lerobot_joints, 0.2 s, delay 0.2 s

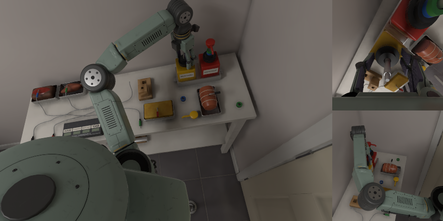R joints -38 115 82 86 66 99 -13, 747 -85 147, 0 0 -100, -63 -78 0, 67. Torso joints 609. Base. Camera 187 -210 837, 39 21 -90, 17 -97 -16
{"j1.pos": -37.9, "j2.pos": 114.5, "j3.pos": 81.7, "j4.pos": 86.2, "j5.pos": 66.0, "j6.pos": 99.3, "j7.pos": -13.3, "grip.pos": 56, "t1.pos": 608.6, "forward.pos": 0.0, "left.pos": 0.0, "turn_left.pos": 0.0}

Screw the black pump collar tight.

{"j1.pos": -37.9, "j2.pos": 115.0, "j3.pos": 82.2, "j4.pos": 85.9, "j5.pos": 65.3, "j6.pos": 99.0, "j7.pos": -63.4, "grip.pos": 56, "t1.pos": 607.4, "forward.pos": 0.0, "left.pos": 0.0, "turn_left.pos": 0.0}
